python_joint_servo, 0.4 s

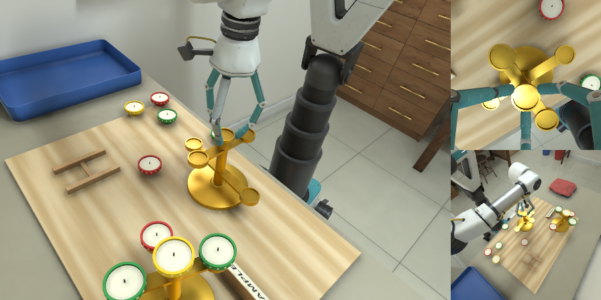R joints 90 30 -88 103 -92 91 58, 457 -22 166, 0 0 -100, -96 -26 -1, 35, tips 0 -24 199, 21 12 199, -21 12 199. Torso joints 352. Base. Camera 876 246 572, -63 -39 -67, -61 79 11
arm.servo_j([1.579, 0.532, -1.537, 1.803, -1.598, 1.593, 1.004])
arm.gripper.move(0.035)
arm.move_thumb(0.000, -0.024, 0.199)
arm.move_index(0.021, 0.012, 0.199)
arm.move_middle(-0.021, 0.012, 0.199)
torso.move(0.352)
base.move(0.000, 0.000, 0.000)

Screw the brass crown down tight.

arm.servo_j([1.571, 0.526, -1.534, 1.799, -1.606, 1.598, 2.093])
arm.gripper.move(0.020)
arm.move_thumb(0.000, -0.014, 0.197)
arm.move_index(0.007, 0.005, 0.195)
arm.move_middle(-0.008, 0.002, 0.195)
torso.move(0.353)
